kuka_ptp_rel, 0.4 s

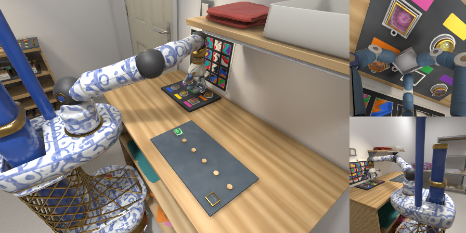R joints -136 -70 -100 73 -68 87 -65, 617 -75 54, 0 0 -100, -4 100 0, 37, tips 0 -29 133, 19 12 131, -25 15 133. Torso joints 438. Base. Camera 66 -732 556, 42 66 -63, 84 -55 -2

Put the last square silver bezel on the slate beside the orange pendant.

PTP_REL {A1 -11.79, A2 -3.77, A3 -0.07, A4 -15.32, A5 -2.61, A6 3.38, A7 -25.84}
GRIP(22.8)
SET_index({index_x 1.4, index_y 0.0, index_z 0.9})
SET_middle({middle_x -0.4, middle_y -1.5, middle_z -0.9})
